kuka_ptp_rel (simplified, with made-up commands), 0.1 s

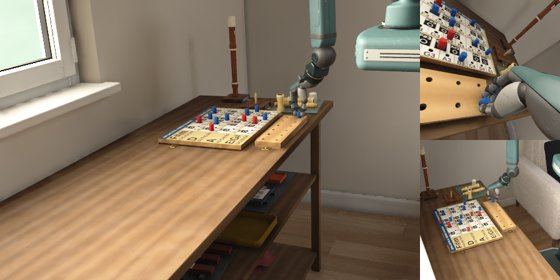R joints 33 60 123 -40 0, 443 -231 821, 0 0 -100, 84 -55 0, 9, tips 15 34 125, 24 59 126, 7 58 125. Torso joints 764. Base. Camera -202 1444 1318, 49 -81 -31, -86 -50 -7

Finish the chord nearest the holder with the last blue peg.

GRIP(0.0)
SET_thumb({thumb_x 0.1, thumb_y 2.4, thumb_z -0.5})
SET_middle({middle_x -0.2, middle_y -1.7, middle_z 0.3})
